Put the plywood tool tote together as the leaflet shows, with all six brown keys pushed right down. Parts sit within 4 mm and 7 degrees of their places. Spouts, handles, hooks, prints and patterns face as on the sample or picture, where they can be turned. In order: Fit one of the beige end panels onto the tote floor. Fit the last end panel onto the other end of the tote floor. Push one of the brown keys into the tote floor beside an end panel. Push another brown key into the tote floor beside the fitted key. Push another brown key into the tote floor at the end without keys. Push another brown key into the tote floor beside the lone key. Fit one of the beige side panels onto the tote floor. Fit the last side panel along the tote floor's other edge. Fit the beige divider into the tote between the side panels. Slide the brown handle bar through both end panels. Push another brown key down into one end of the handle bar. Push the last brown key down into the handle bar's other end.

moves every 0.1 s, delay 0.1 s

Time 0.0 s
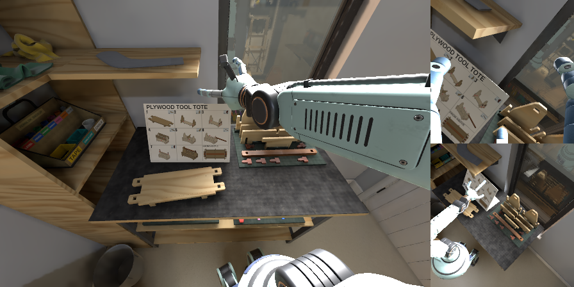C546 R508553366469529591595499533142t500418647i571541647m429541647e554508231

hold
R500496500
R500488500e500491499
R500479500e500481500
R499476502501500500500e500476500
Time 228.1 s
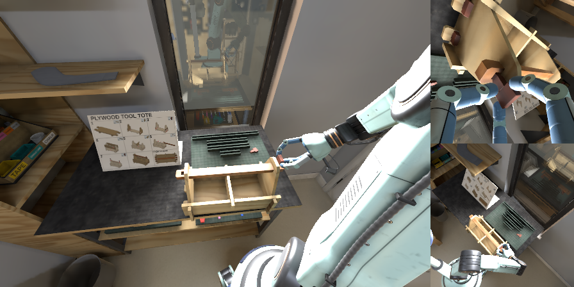C546 R562609336431572506428432487024t500485642i522507645m479507644e560512281

hold
hold
Ri487496495m513496495
Rt500496501i491499497m509499497
Rt500489503i499503500m500504500
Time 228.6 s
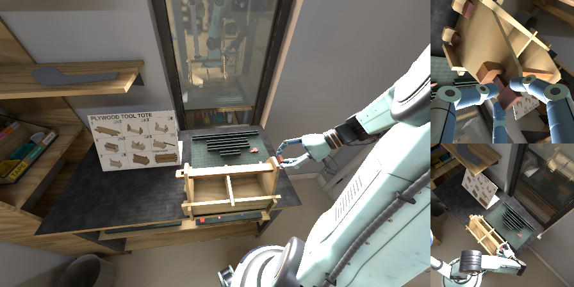C546 R562609336431572506428432487026t500483643i522508645m478507644e560512281

Rt500485504i505507502m495507502
Ri505507502m494507502
Ri505506502m495507502
Ri504505502m498503501
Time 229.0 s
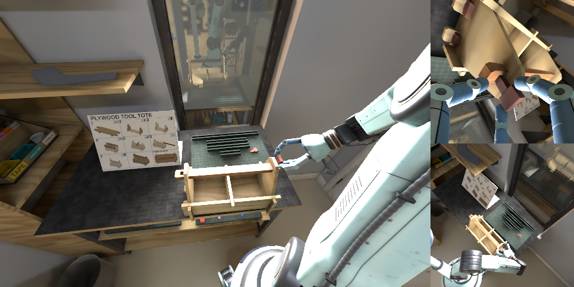C546 R562610336431572506428432487044t500470646i526514646m473515646e560512281

Ri503504501
R500498500
R503493500
R506488500i500500499
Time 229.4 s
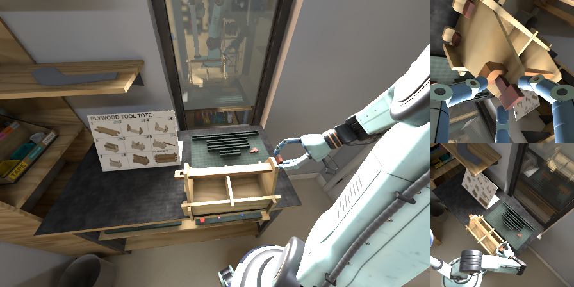C546 R563608336431572506428432487048t500469646i528518647m473516647e560512281

R507487501i499498500
R506489501
R504493500
Ri499499500
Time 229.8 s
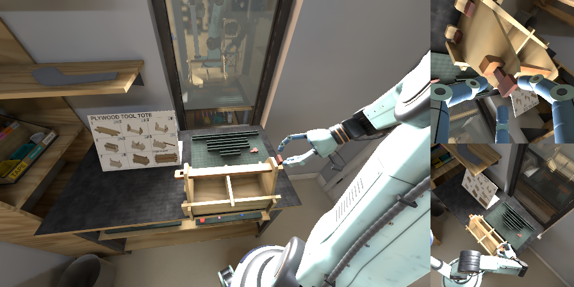C546 R565604336431572506428432487047t500469646i528516647m473516647e559511279

hold
hold
R498498501498500497500t500504501i495497500m505497500
R497496501497499494500
R496495500495499492500t500505500i495497500m505497500
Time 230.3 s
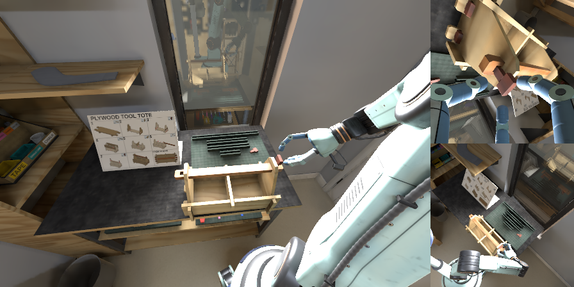C546 R565603337433574505426434488042t500471647i525514647m475515647e557511278

R495495500494499492500t500506500i495497500m505497500
R496495500495499492500t500506500i495497500m505497500
R497496500496499493500t500506500i495497500m505497500
R497497500497499496500t500506500i495497500m505497500
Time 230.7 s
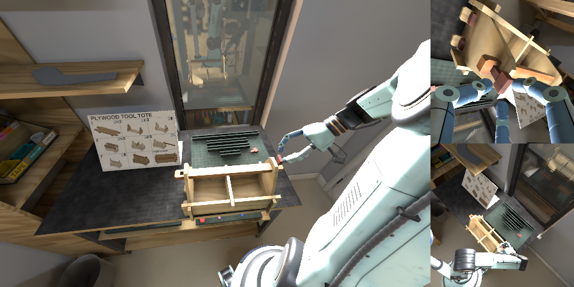C546 R563601336442582498419442491028t500478647i519511647m481511647e553510276

R497500500498500498500t500506500i494497500m505497500
R497502500t500506500i494497500m505497500
R497502499t500506499i494497499m505497499
R498501499t500506499i494497499m505497499
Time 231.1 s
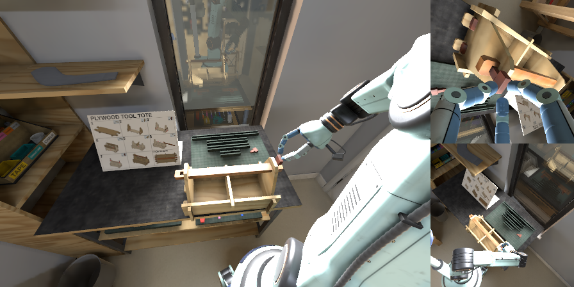C546 R562601336445583496417445493013t500486647i512507647m487508647e553509275

Rt500505500i495497500m505497500
Rt500504500i496497500
Rt500504500i495497500m504497500
R500501500t500505500m505497500
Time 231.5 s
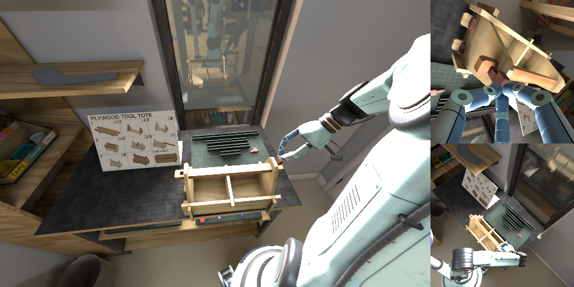C546 R562601336445583496417444493001t500492647i507504647m492505647e553509275

R498507500t500504498i494496497m506497497
R496513500t500505497i493496496m506496496
R495517500t500505497i493494496m506495496
R495521500
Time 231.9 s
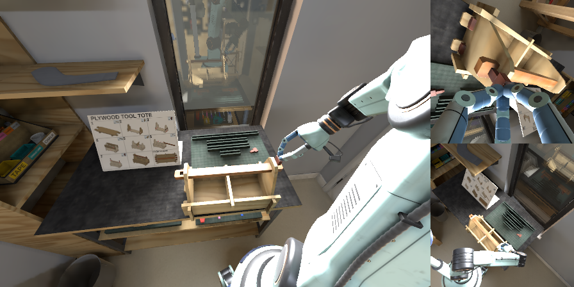C546 R561604336444583496417444492000t500494646i505507647m493506647e553510277

R496521500t500504499i494493497
R498520501
R498519501i495493497
R498519500t500513492i482485486m519486487
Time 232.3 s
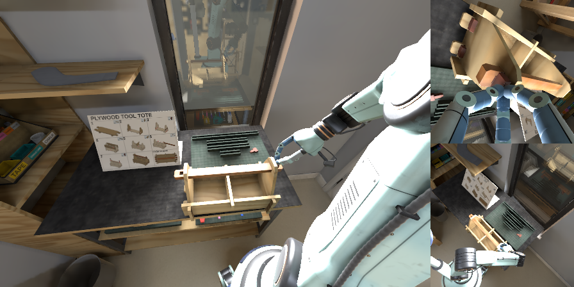C546 R560609336444583496418444492000t500496646i505508648m493508647e554510279

R496515500t500522484i470476473m531478474
R495511500t500525480i465472463m536473464
R496507500t500523482i465472464m535474465
R496504500t500520485i468474469m532475470
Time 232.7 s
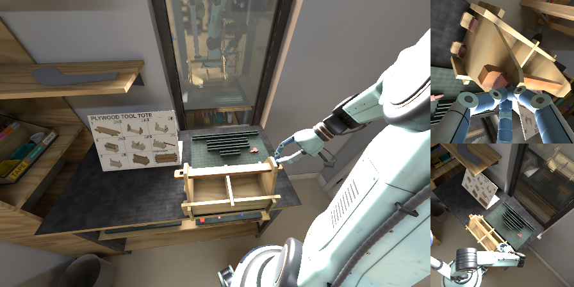C546 R561609336443582496418443492000t500500644i504509647m494509646e555510279

R496503500t500517488i472476475m529478476
R497504500t500514491i476480480m525481481
Rt500511494i480483485m520485486
Rt500507496i485486490m515488490
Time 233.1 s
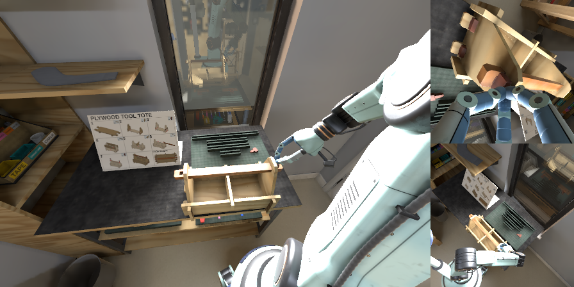C546 R560609336444583496417444492000t500498645i504507647m494507647e554510278

R498504500t500507497i486488491m513489492
R499499499t500501498i492492494m508492494
R501494499t500491500i504498498m497498498
R506489500t500485501i511503499m491504499
R512486501t500487501i512504500m490505500
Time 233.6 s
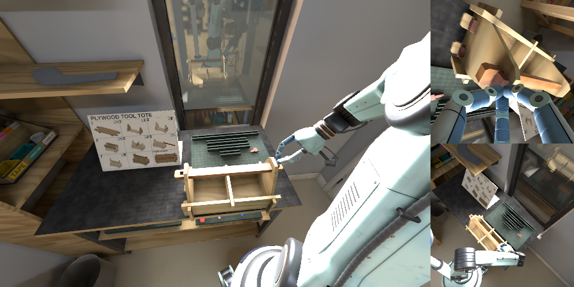C546 R561606336444583496417444493006t500488646i508506646m491505646e554510277

R512488501
R509492501
R505496501m499501500
hold
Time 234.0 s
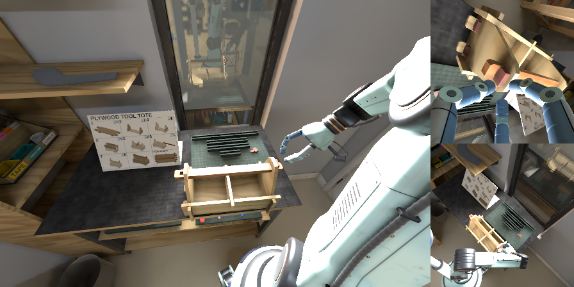C546 R565602336445583496417444493023t500481646i517509647m483510647e554510277

hold
R500498502498502500500t500494500i505503500m495503500
R500496504495506500500t500488500i510506500m490506500
R501497507491510501500
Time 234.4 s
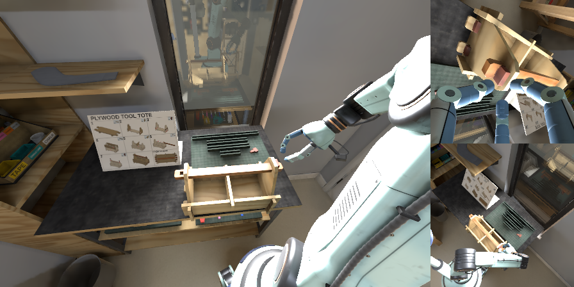C546 R565601337444583495417444498034t500475647i522512647m479512646e555510277

R501499509489512501500
R501500511488513501500
R501502512487513500500
R501504514487514500500
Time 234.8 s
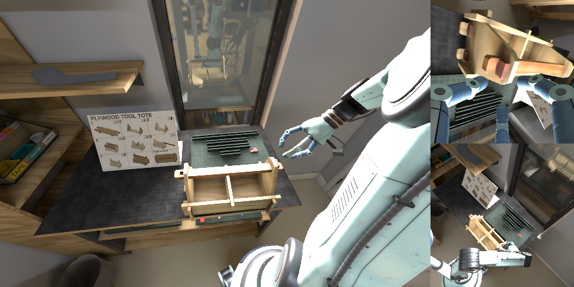C546 R566601341442581491420445523046t500469646i527515647m473516646e558512283

R501506514487514500500
R501507514488513500500
R501508515488513500500
R501509516488514499500
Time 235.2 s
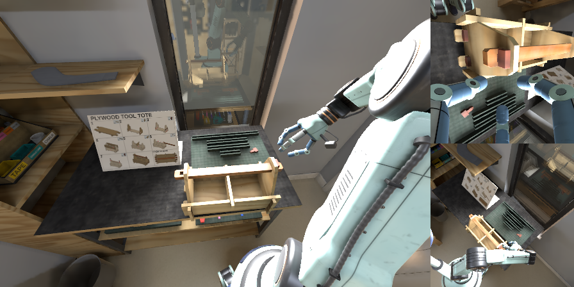C546 R566604348440579488427452549046t500469646i527515647m473516646e562516290

R501509516487514499500
R501510516487514499500
R501511517487513499500
R501511517487513499500
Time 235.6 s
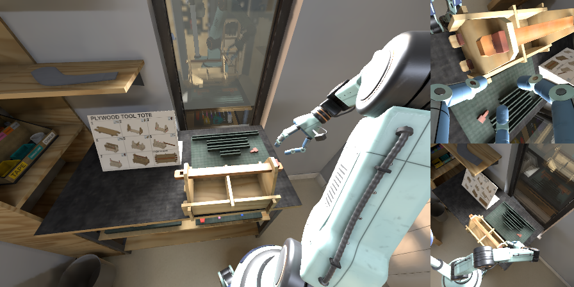C546 R567608355438577485439465571046t500469646i527515647m473516646e565520298

R501511517487513499500
R501511516487513498500
R501511516488513498500
R501511517487513498500
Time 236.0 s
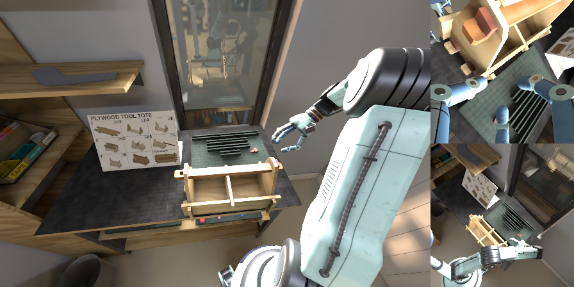C546 R567613363437575481456485588046t500469646i527515647m473516646e568526306

R501512517487513498500
R501512516487513498500
R501511516487513499500
R501511517487513498500
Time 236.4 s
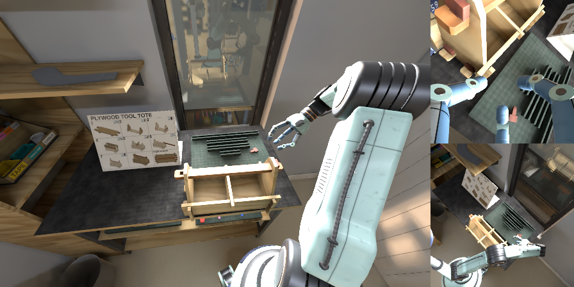C546 R567618369435573479471502596046t500469646i527515647m473516646e572533314

R501512517487513498500
R501512516487513498500
R501512516487513498500
R500512516487513498500
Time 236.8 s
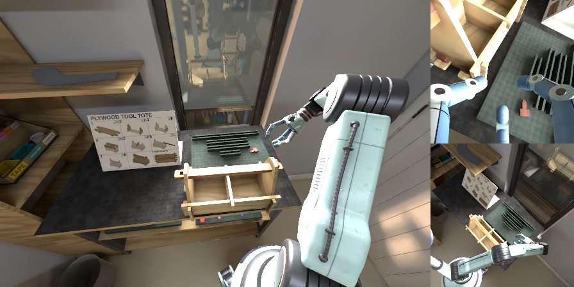C546 R568623376433570477491523597046t500469646i527515647m473516646e574542321

R500512516487512498500
R501512517486512498500
R501512517486513497500
R501512516487513497500
